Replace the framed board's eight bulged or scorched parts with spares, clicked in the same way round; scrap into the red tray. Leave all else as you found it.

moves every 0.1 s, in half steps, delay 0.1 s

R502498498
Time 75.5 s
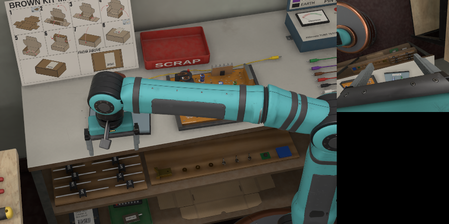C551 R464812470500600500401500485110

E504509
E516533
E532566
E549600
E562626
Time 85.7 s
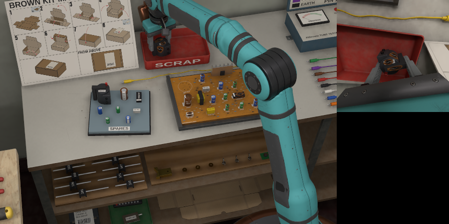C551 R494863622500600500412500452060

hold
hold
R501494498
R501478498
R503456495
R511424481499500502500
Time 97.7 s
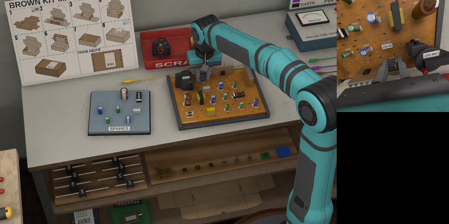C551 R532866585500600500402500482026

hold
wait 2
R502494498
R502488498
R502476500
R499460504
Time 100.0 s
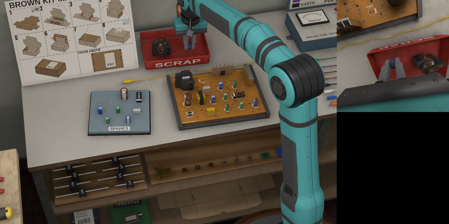C551 R521858616500600500401500484014

R498550500
R500540498
R502528498
R502512498
hold
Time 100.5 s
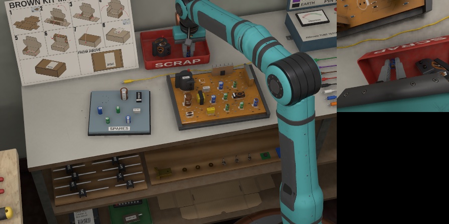C551 R520869616500600500401500484014

hold
R502496498500502500512
hold
hold
hold
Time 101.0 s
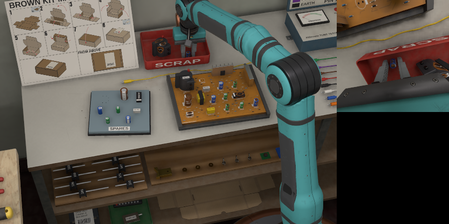C551 R521869616500600500401500485026

R500494498
R500478498
R497456495500498500500
R477434476500488500500
R451428452500476500500
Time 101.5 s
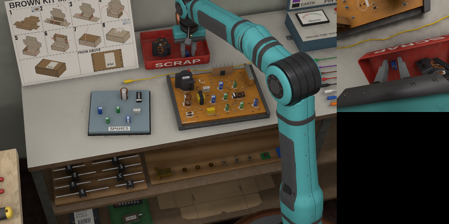C551 R520866616500600500401500485026

R421442427502464500500
R405466411500456500500
R394488403500452500500
R394496401499452502500
R392498400499452502500
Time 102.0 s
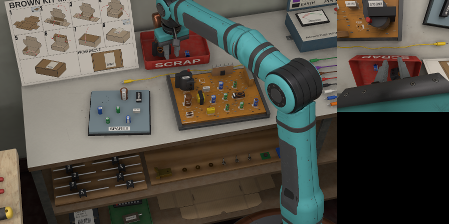C551 R503856600501600500409501458026

R394496399499452502500
R392498399499452502500
R392498401499452502500
R391498400499450501500
R392498402499450501500
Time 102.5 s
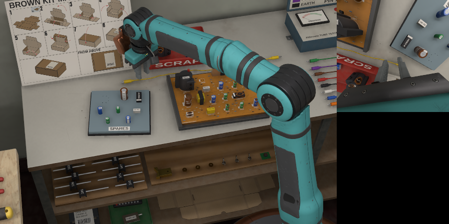C551 R477856578500600500432501427026

R393498401498452501500
R395500404498454501500
R404502412498458501500
R419506425499464503500
R446514448501474502500
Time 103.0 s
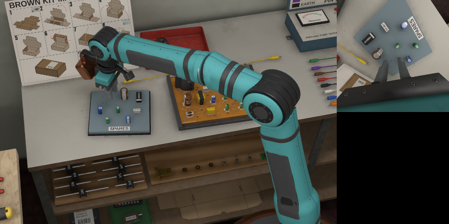C551 R453856556501600500464500407026

R469518470501484502500
R488514487
hold
hold
hold
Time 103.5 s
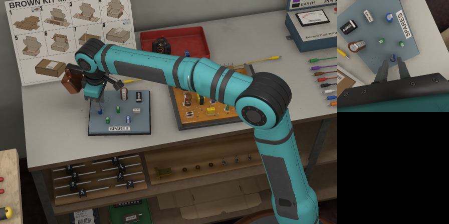C551 R445859548500600500476500403026

R501510498
R501522498
R501534498
R502534500
R502528500
R502518500
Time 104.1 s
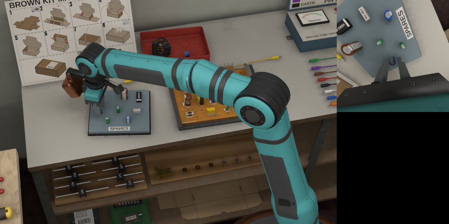C551 R445865548500600500476500403026

hold
hold
R501498498
hold
hold
R502496500500500500474
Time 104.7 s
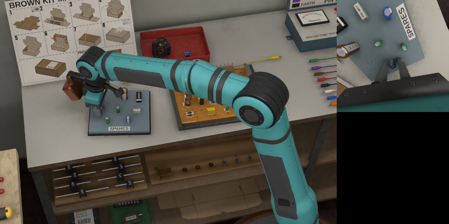C551 R445868548500600500476500403026

hold
hold
hold
R501488498
R503470497
R517448504500514500500
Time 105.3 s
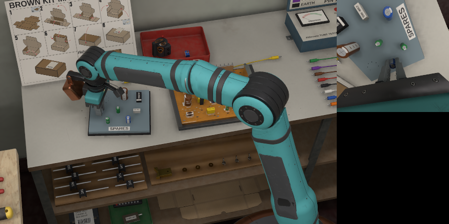C551 R445867548500600500476500403014

R543434516500540500500
R572436528500568500500
R594450537500588500500
R603464541500598500500
R607474542500602500500
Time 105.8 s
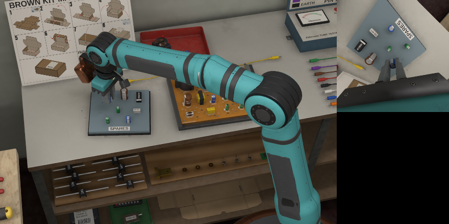C551 R455855553500600500443500418014

R608476542501604499500
R608478542501604498500
R606476542501604498500
R609478541501604498500
R609476542500604498500
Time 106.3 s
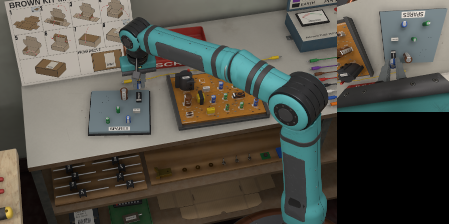C551 R480850563499600500401499487014

R610478544500604498500
R607478543500604498500
R608478544501604497500
R609482544502604499500
R610486545502604499500
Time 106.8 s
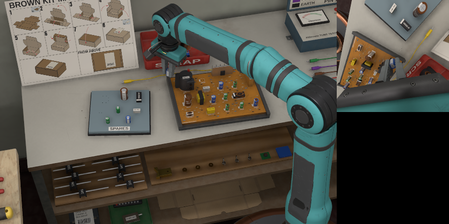C551 R504846573500600500424500565014

R608502542500602500500
R603522541499598497500
R586546532501582498500
R562562525500560498500
R535566512500534498500
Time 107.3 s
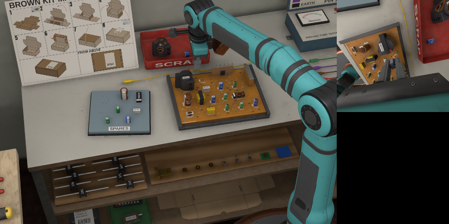C551 R528848583500600500493500600014

R516554506
R506532500502504500500
R502514498
hold
hold
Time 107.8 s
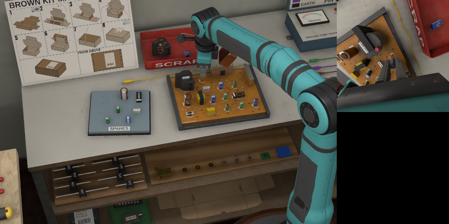C551 R532859585500600500509500600014

hold
hold
R502508498
R502520498
R502528498
R502526498
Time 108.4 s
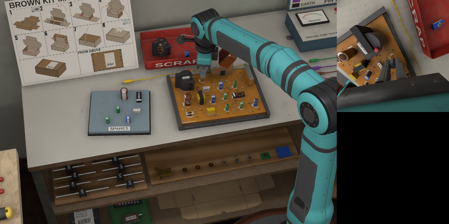C551 R532861585500600500509500600014

R502520498
R502514500
hold
hold
hold
R502500500
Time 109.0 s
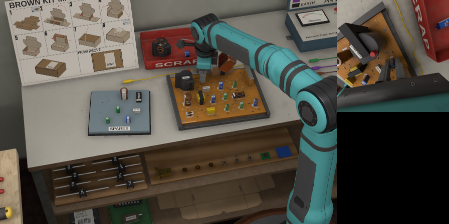C551 R532865585500600500509500600014

hold
R502500502
hold
hold
hold
R502508498500500500500
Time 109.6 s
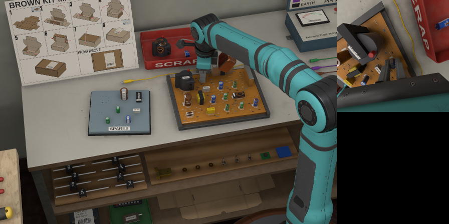C551 R532866585500600500509500600014

R502518498
R502520498
R502518498
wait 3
R502506498
R502496498
R502494498
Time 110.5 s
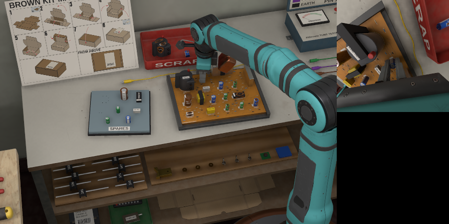C551 R532867585500600500508500600014

hold
hold
R502494498500500500512
hold
hold
hold
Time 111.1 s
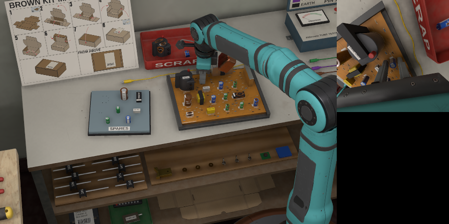C551 R532866585500600500508500600026

R502494498
R502480498
R505462494
R522442474
R546436456
R580448455
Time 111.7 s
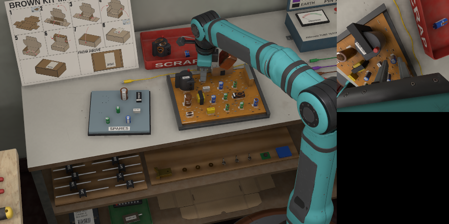C551 R533861584501600500508500600026

R606470471500500500497
R609488489
R596494498
R570496498
R548498498
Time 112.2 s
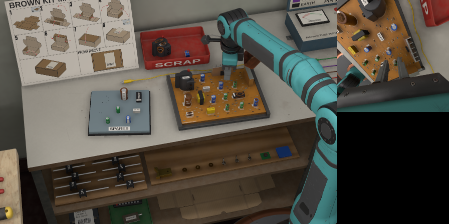C551 R554854578500600500508500600023

R526498496
R512498497500500500500
hold
hold
hold
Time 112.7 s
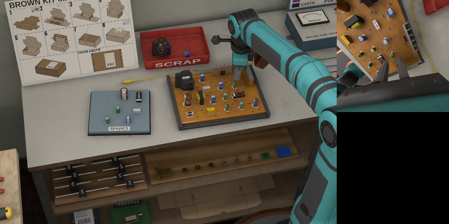C551 R560854577500600500508500600023

hold
R500516500
R500536500
R500554500
R502556498
R502544498
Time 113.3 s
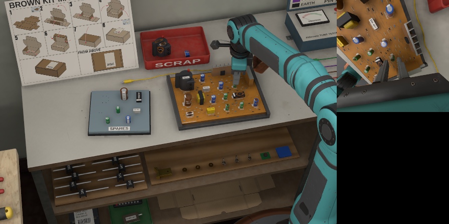C551 R560861578500600500508500600023

R502532498
hold
hold
R500498498
hold
hold
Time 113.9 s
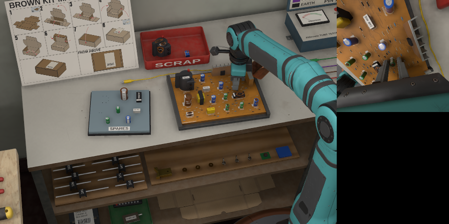C551 R560867577500600500508500600023

R502498498500500500477
hold
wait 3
R500490498
R500480498
R500460500
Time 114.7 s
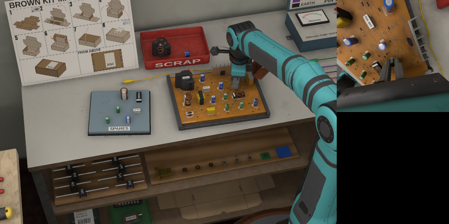C551 R560867577500600500508500600011

R492436505
R468430527500502500500
R438430551500504500500
R410446574500506500500
R396466584500508500500
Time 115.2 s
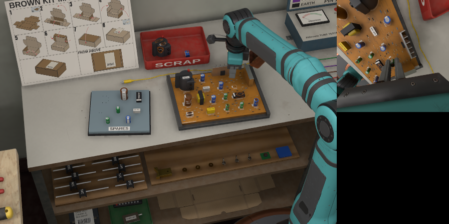C551 R555854582500600500509500600011

R389482590500508500500
R388488592500508502500
R389492591500506502500
R389492587502506502500
R401494580502506502500
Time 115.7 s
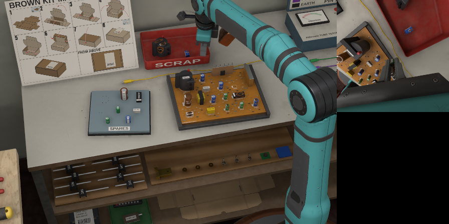C551 R530849602501600499515501599011

R416494567502506502500
R442494549500504502500
R461494532
R481494516500502502500
hold
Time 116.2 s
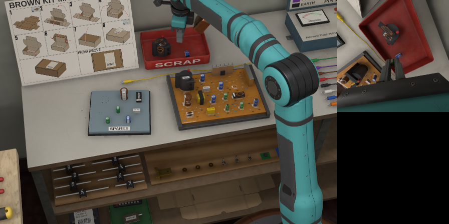C551 R512848617500600500519500598011

hold
hold
R504516497
R505538497
R506564499
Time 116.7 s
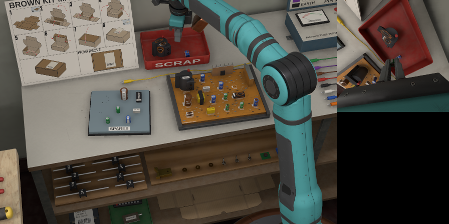C551 R511850618500600500520500598011

R506576499
R506574499
R504562497
R504544497
R502530498
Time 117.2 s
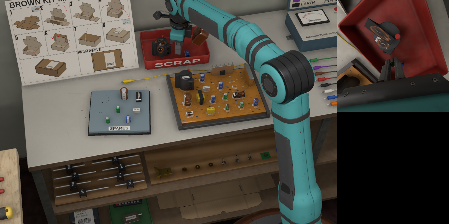C551 R512866618500600500520500598011

R502514500
hold
hold
hold
R502498498500500500512
hold
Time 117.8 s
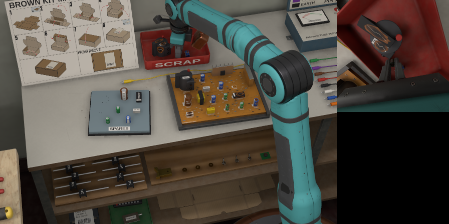C551 R512869618500600500520500598011

hold
hold
R502492498
R502476498
R501454494
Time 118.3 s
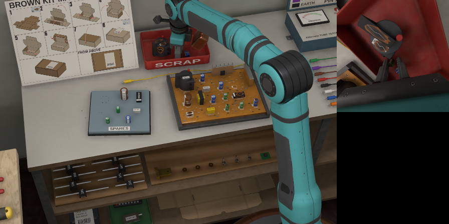C551 R512869618500600500520500598023

R493428473500498500500
R483414444500496500500
R464426409500492500500
R448452388500490500500
R429480376500490500500
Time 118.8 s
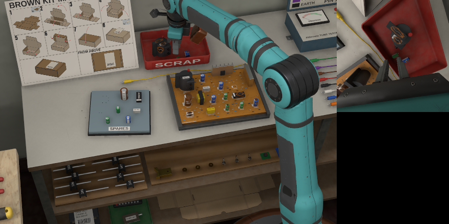C551 R508855609500600500517500598023

R420492379500490500500
R413500383500490500500
R407502387498490500500
R403502390498490502500
R400502393498488502500
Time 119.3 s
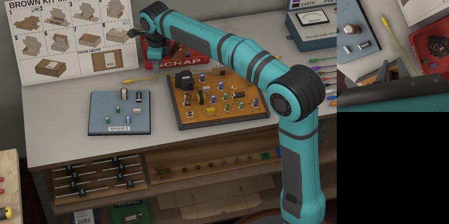C551 R490853582501600501509499600023

R399502394500488502500
R402502396500490500500
R414502405500492500500
R428504418498492502500
R449506441498494502500
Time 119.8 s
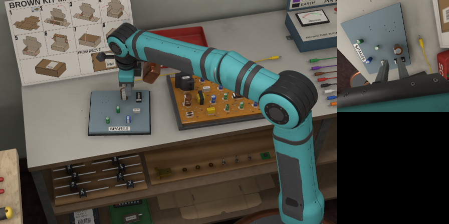C551 R467854558501600501501499600023

R468508460498496502500
R486506482
R496504492
hold
R502498498
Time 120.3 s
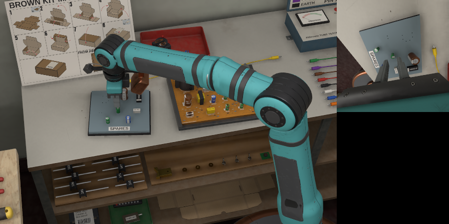C551 R460856549500600500498500600023

hold
R502498498
R502514498
R502532498
R502546498
R502548500
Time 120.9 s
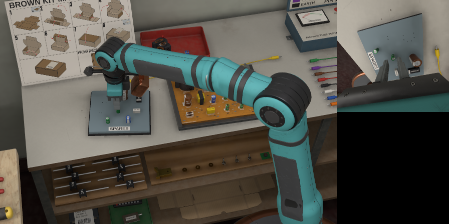C551 R460860549500600500498500600023

R502538500
R502526500
R502512498
hold
R502498498
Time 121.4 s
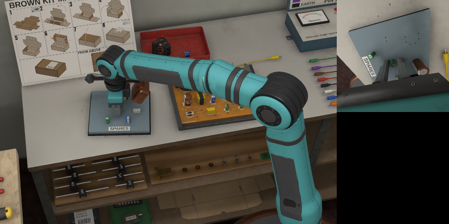C551 R460868549500600500498500600023

hold
hold
R502496498502500500477
hold
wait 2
R502488500
